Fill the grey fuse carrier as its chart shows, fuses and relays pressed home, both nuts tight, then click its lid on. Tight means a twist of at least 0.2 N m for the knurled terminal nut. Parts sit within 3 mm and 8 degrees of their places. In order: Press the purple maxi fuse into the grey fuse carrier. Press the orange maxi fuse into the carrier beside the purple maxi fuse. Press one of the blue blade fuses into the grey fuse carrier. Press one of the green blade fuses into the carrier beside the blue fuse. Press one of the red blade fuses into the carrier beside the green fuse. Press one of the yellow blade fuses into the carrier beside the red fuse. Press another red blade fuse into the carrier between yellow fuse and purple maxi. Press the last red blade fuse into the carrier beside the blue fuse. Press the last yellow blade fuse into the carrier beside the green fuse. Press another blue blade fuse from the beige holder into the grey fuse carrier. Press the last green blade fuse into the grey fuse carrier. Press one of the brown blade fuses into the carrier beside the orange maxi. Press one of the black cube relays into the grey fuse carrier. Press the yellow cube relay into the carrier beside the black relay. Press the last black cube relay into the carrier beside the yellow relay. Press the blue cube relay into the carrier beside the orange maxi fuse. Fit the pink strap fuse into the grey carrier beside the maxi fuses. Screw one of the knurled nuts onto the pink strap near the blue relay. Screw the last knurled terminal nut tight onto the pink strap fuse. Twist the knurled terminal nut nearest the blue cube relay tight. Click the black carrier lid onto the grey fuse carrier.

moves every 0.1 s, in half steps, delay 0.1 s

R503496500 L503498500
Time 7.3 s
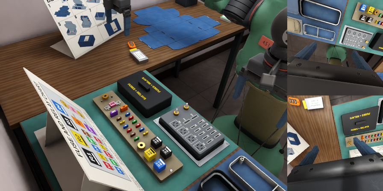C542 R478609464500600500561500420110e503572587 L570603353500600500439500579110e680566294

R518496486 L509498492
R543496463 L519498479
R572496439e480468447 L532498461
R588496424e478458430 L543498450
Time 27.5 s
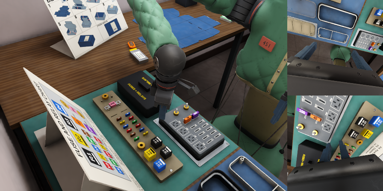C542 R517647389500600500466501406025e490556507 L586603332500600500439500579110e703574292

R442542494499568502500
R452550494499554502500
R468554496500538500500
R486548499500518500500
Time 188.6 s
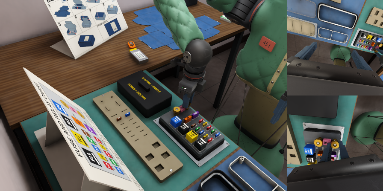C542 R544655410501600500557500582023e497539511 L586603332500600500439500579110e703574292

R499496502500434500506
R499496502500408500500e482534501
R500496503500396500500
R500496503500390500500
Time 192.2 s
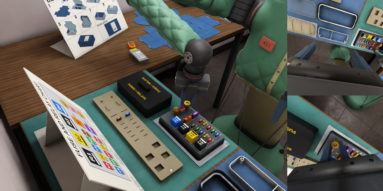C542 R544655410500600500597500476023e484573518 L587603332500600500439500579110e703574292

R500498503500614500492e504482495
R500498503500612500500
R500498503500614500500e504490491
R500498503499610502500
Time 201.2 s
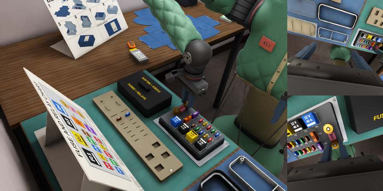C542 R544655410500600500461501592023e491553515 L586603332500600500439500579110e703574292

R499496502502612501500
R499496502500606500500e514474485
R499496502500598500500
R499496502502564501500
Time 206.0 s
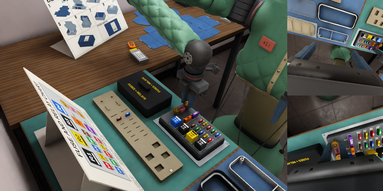C542 R543655410500600500545500411023e484571517 L586603332500600500439500579110e703574292

R500496503500608500500e504488491
R500498503500608500500
R500498503500606500500e506486489
R500498503502608501500
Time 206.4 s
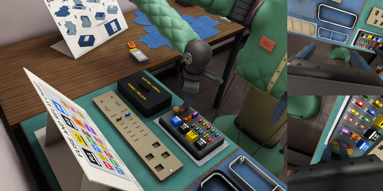C542 R544655410500600500468500405023e485568517 L586603332500600500439500579110e703574292

R500498503502612501500e506482489
R500498503500612500500
R500498503500616500500e506482492
R500498503500616500500
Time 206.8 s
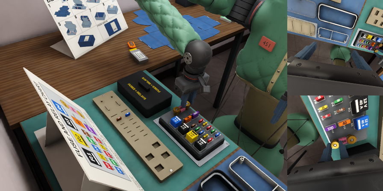C542 R544655410500600500408500461023e486564516 L586603332500600500439500579110e703574292

R500498503500612500500e507480490
R500498503500614500500
R500496503500614500500e508480489
R500496503500614500500
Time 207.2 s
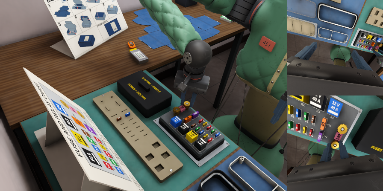C542 R544656410500600500409500542023e488558516 L586603332500600500439500579110e703574292

R500496503500614500500e510478487
R500496503500610500500
R500496503500606500500e511478486
R500496503500582500500
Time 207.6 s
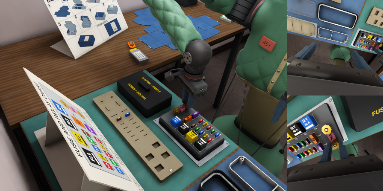C542 R544656410500600500470500595023e490553515 L586603332500600500439500579110e703574292

R500496503500540500500
R499496502500514500500
hold
hold
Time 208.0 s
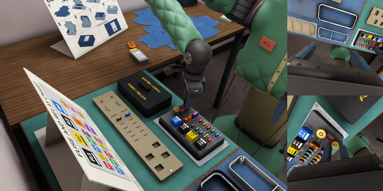C542 R544656410500600500496500600023e492550514 L586603332500600500439500579110e703574292

R499496502500502500511
hold
hold
hold
hold
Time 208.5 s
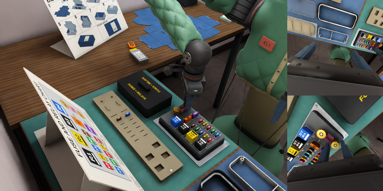C542 R543655410501600500497500600034e492550514 L586603332500600500439500579110e703574292

hold
R500492503
R500478503
R491472496500484500500
R469484479500450500500e493518492
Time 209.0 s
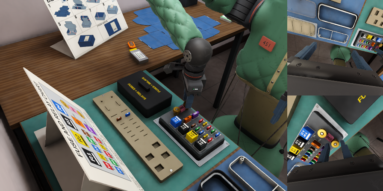C542 R543653410500600500496500600034e492549515 L586603332500600500439500579110e703574292

R453500466500430500500e487534485
R454514468500432500500e483542479
R467518480500452500500e486534482
R486512492499476502500
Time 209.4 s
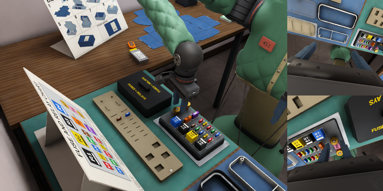C542 R534654403501600501452500588034e490554513 L586603332500600500439500579110e703574292

R497504500
R503500502
hold
hold
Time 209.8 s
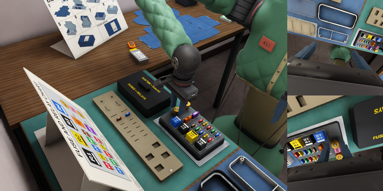C542 R534655403500600500447500585034e489556512 L587603332500600500439500579110e703574292

hold
R499498502500500500482
hold
hold
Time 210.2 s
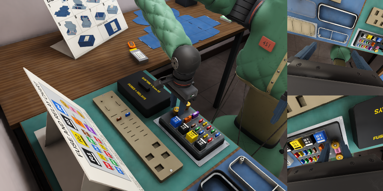C542 R533656403500600500447500585026e489556512 L586603332500600500439500579110e703574292

hold
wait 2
R502496504498512499490
R502496504498534499500
R500496503500560500500
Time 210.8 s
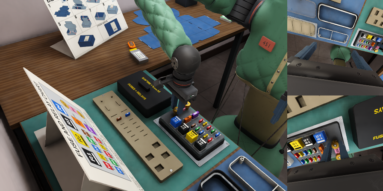C542 R533656403500600500449500586023e489556512 L586603332500600500439500579110e703574292

R502496501500582500500e507484488
R502496501500590500500
R502496501500588500500
R500496503500566500500e507484488
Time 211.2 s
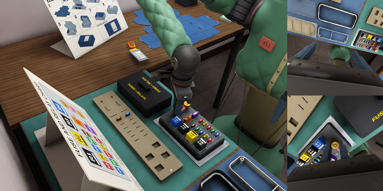C542 R533656403500600500499500600024e491552512 L586603332500600500439500579110e703574292

R499496502500536500500
hold
hold
hold
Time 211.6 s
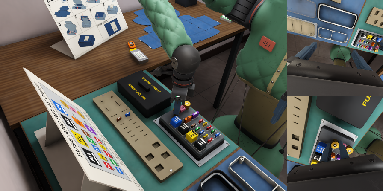C542 R533656403500600500527500596023e492549511 L586603332500600500439500579110e703574292

R500496503500504500513
hold
hold
hold
hold
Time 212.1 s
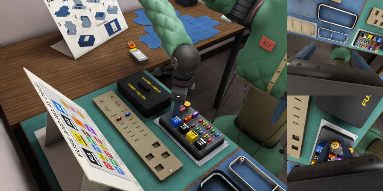C542 R533655403500600500528500596036e492549511 L586603332500600500439500579110e703574292

hold
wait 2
R498488503499496502500
R495468506499488502500
R488458516500466500500
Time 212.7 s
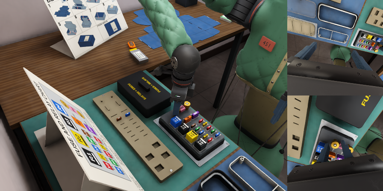C542 R533655403500600500528500596036e492549511 L586603332500600500439500579110e703574292

R475464533500434500500
R463478545498412499500e485536559
R459488547501402498500e484538561
R460494545500400500500e486542555
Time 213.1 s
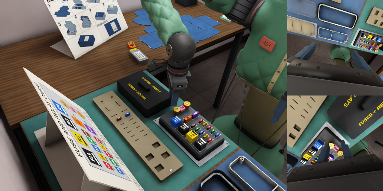C542 R528648409500600500485500599036e491552523 L586603332500600500439500579110e703574292

R460498545500400500500e487544553
R461498548500398500500e490542556
R461498548500398500500e493538555
R461498548500400500500e496538552
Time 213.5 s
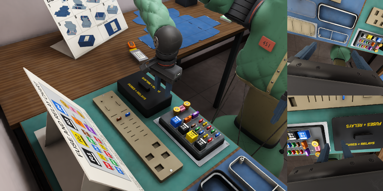C542 R519647418500600500422500563036e489559536 L586603332500600500439500579110e703574292

R460498545500400500500e496538548
R460500545500400500500e498536549
R463506542500406500500e499536544
R465518539500414500500e499536537
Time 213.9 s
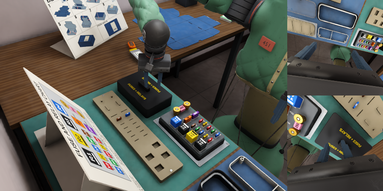C542 R511648428500600500400500493036e489567549 L586603332500600500439500579110e703574292

R473528532500428500500e498534526
R482532524500450500500e496528512
R490528513500472500500
R496518505
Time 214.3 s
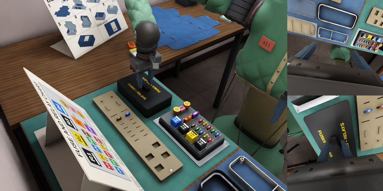C542 R505653434500600500417500444036e489573557 L586603332500600500439500579110e703574292

hold
R502500501
hold
hold
hold
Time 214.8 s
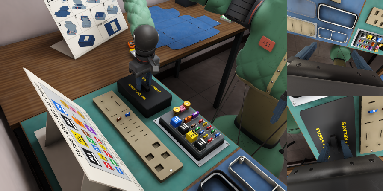C542 R504656435500600500420500440036e489575558 L586603332500600500439500579110e703574292

hold
hold
R503496500
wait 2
R502498501
hold
R502498501500498500464
hold
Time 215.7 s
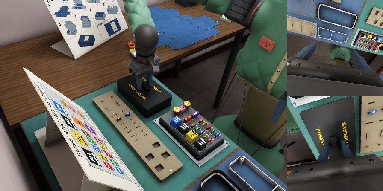C542 R504656435500600500420500440036e489575557 L586603332500600500439500579110e703574292

hold
hold
hold
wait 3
R502492501
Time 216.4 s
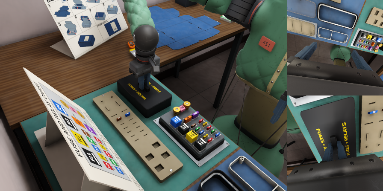C542 R504656435500600500420500440015e489575557 L586603332500600500439500579110e703574292

R502470501
R503442500
R509424494e506470489
R519422482e504462475
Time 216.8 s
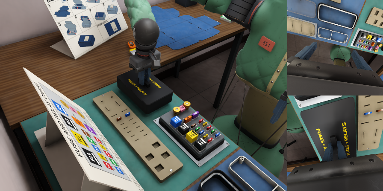C542 R504648434500600500420500440015e489573558 L586603332500600500439500579110e703574292

R547428448500502500500e496454436
R575440419e490450394
R592464399e489452369
R593484398e493464361
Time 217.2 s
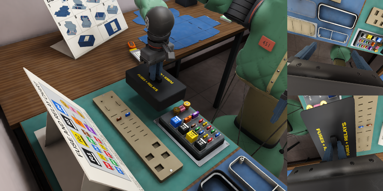C542 R516635421500600501420500440015e489563546 L586603332500600500439500579110e703574292

R594496400e498472360
R590498405497502500500e505478361
R584502413e509484373
R571504423e510492387
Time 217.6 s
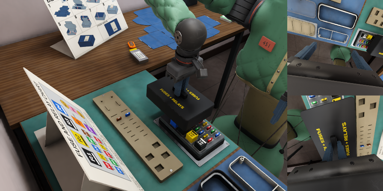C542 R535634400500600501419500441015e490555518 L586603332500600500439500579110e703574292

R551522446
R531536469500500500500
R514542488
R504538498
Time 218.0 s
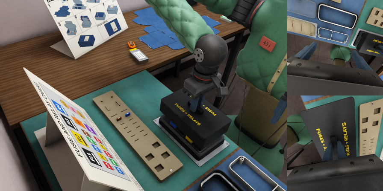C542 R545640389500600501419500441015e492554499 L586603332500600500439500579110e703574292

R500524503
R500512503
hold
hold
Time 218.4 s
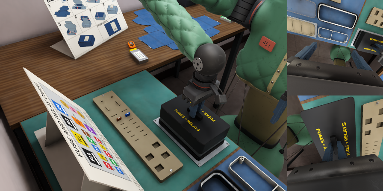C542 R546646389500600500419500441015e491557497 L586603332500600500439500579110e703574292

hold
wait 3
R499496504
hold
hold
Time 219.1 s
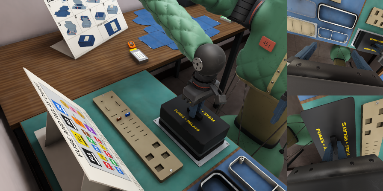C542 R545646389500600500419500441015e491557497 L586603332500600500439500579110e703574292

hold
R500500503
R500502503
R500508503
R500512503e498510489
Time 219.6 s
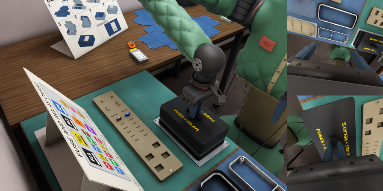C542 R545646389500600500419500441015e490558497 L586603332500600500439500579110e703574292

R500518503e498510489
R500522503
R500524503
R500522503
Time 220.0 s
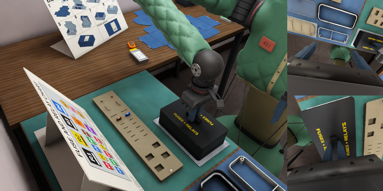C542 R545651389500600500419500441015e490559496 L586603332500600500439500579110e703574292

R500528503
R500536503
R500538503
hold
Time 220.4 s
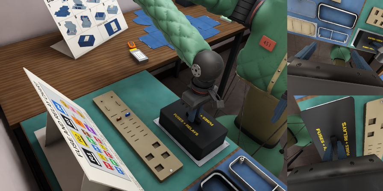C542 R545651389500600500419500441015e490560496 L587603332500600500439500579110e703574292

R500528503
R499518504
R500508503
R500500503
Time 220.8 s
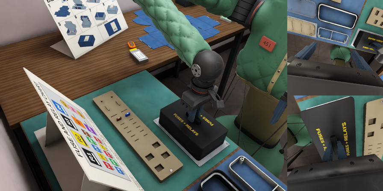C542 R545651389500600500419500441015e490560496 L586603332500600500439500579110e702574292

R500498503
hold
hold
hold
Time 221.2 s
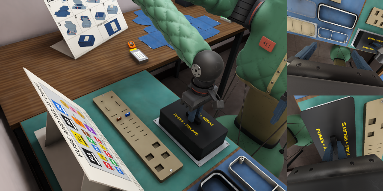C542 R545651389500600500419500441015e490560496 L586603332500600500439500579110e703574292

R500500503500500500525
hold
hold
hold
hold
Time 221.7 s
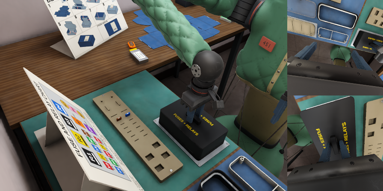C542 R545651389500600500419500441039e490560496 L586603332500600500439500579110e703574292

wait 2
R500496503
R500494503
R500484503
R500470503e504490498
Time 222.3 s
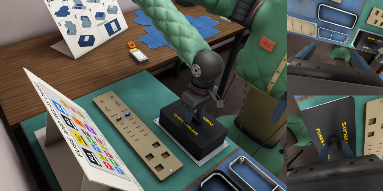C542 R545651389500600500419500441040e490560496 L586603332500600500439500579110e703574292

R500452503e508480503
R500438503e508478506
R500430503e508480506
R500428503e507480508
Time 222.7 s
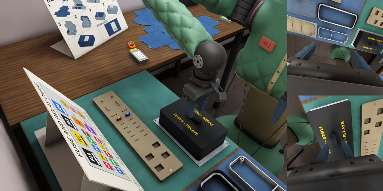C542 R545642389500600500419500441040e491555498 L586603332500600500439500579110e703574292

R500432503e508480506
R500436503e509480504
R500452503e506486502
R500468503
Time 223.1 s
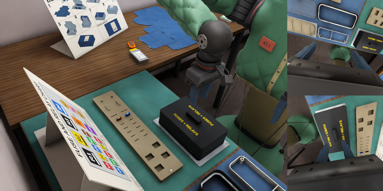C542 R545628389500600500419500441040e494549501 L586603332500600500439500579110e703574292

R500482503
hold
hold
hold
